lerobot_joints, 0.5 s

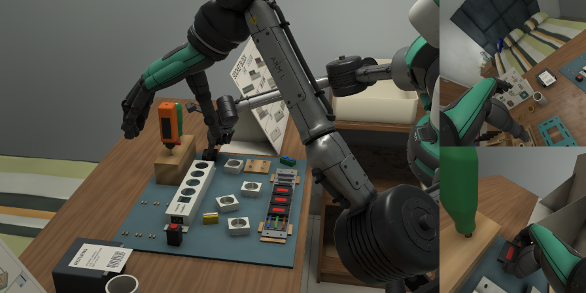R joints 68 44 -77 60 35 -73 116, 630 -436 32, 26 3 -97, 12 -99 0, 27, tips 15 17 124, 14 76 125, 6 44 68, -10 40 60, -21 39 54. L joints 93 57 -44 98 72 -105 31, 496 299 462, 0 -1 -100, -100 0 0, 96, tips 15 12 123, 21 -106 124, 4 -106 125, -13 -107 122, -28 -104 102. Torso joints 300. Base. Camera 287 948 775, 20 -87 -45, -98 -20 -3
{"right_j1.pos": 67.8, "right_j2.pos": 43.7, "right_j3.pos": -77.4, "right_j4.pos": 60.4, "right_j5.pos": 35.3, "right_j6.pos": -72.9, "right_j7.pos": 116.2, "right_grip.pos": 28, "right_thumb_x.pos": 15.3, "right_thumb_y.pos": 17.4, "right_thumb_z.pos": 124.4, "right_index_x.pos": 13.6, "right_index_y.pos": 75.9, "right_index_z.pos": 125.1, "right_middle_x.pos": 6.1, "right_middle_y.pos": 43.6, "right_middle_z.pos": 67.5, "right_ring_x.pos": -9.6, "right_ring_y.pos": 40.2, "right_ring_z.pos": 59.7, "right_little_x.pos": -21.1, "right_little_y.pos": 39.4, "right_little_z.pos": 54.1, "left_j1.pos": 93.4, "left_j2.pos": 56.7, "left_j3.pos": -43.7, "left_j4.pos": 98.1, "left_j5.pos": 71.9, "left_j6.pos": -105.1, "left_j7.pos": 31.0, "left_grip.pos": 100, "left_thumb_x.pos": 15.1, "left_thumb_y.pos": 12.0, "left_thumb_z.pos": 123.1, "left_index_x.pos": 21.1, "left_index_y.pos": -105.7, "left_index_z.pos": 124.2, "left_middle_x.pos": 4.0, "left_middle_y.pos": -106.2, "left_middle_z.pos": 125.3, "left_ring_x.pos": -12.5, "left_ring_y.pos": -106.9, "left_ring_z.pos": 121.6, "left_little_x.pos": -28.1, "left_little_y.pos": -104.4, "left_little_z.pos": 102.2, "t1.pos": 299.7, "forward.pos": 0.0, "left.pos": 0.0, "turn_left.pos": 0.0}

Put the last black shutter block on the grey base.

{"right_j1.pos": 68.9, "right_j2.pos": 47.4, "right_j3.pos": -76.3, "right_j4.pos": 68.0, "right_j5.pos": 35.8, "right_j6.pos": -76.3, "right_j7.pos": 115.1, "right_grip.pos": 13, "right_thumb_x.pos": 17.2, "right_thumb_y.pos": 46.9, "right_thumb_z.pos": 116.4, "right_index_x.pos": 18.2, "right_index_y.pos": 46.2, "right_index_z.pos": 116.4, "right_middle_x.pos": 6.1, "right_middle_y.pos": 44.6, "right_middle_z.pos": 63.0, "right_ring_x.pos": -10.5, "right_ring_y.pos": 41.9, "right_ring_z.pos": 56.3, "right_little_x.pos": -21.3, "right_little_y.pos": 40.8, "right_little_z.pos": 51.0, "left_j1.pos": 93.4, "left_j2.pos": 56.7, "left_j3.pos": -43.6, "left_j4.pos": 98.2, "left_j5.pos": 71.9, "left_j6.pos": -105.1, "left_j7.pos": 31.1, "left_grip.pos": 100, "left_thumb_x.pos": 15.1, "left_thumb_y.pos": 12.0, "left_thumb_z.pos": 123.1, "left_index_x.pos": 21.1, "left_index_y.pos": -105.7, "left_index_z.pos": 124.2, "left_middle_x.pos": 4.0, "left_middle_y.pos": -106.2, "left_middle_z.pos": 125.3, "left_ring_x.pos": -12.5, "left_ring_y.pos": -106.9, "left_ring_z.pos": 121.6, "left_little_x.pos": -28.1, "left_little_y.pos": -104.4, "left_little_z.pos": 102.2, "t1.pos": 299.7, "forward.pos": 0.0, "left.pos": 0.1, "turn_left.pos": 0.0}
